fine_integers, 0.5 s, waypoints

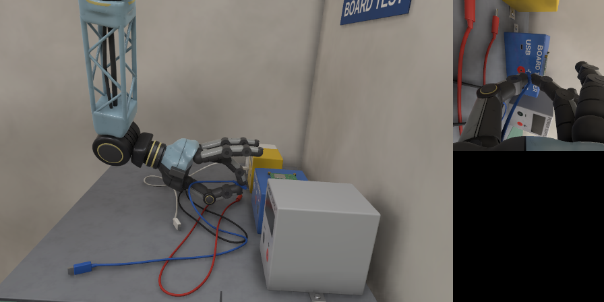R 852 -159 80, 82 -48 -31, 27 -16 95, 0, tips 0 -12 174, 30 95 176, 0 11 177, -30 95 176. Camera 413 -744 378, 55 79 -29, 83 -55 7
85201,-15887,8019,16936,9652,7023,0,0,-1159,17434,3034,9535,17607,0,1070,17719,-3034,9535,17610

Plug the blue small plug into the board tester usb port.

88614,-12092,6152,16621,9803,7409,0,0,2324,15183,3034,9583,17597,0,-4155,13630,-3034,9580,17619
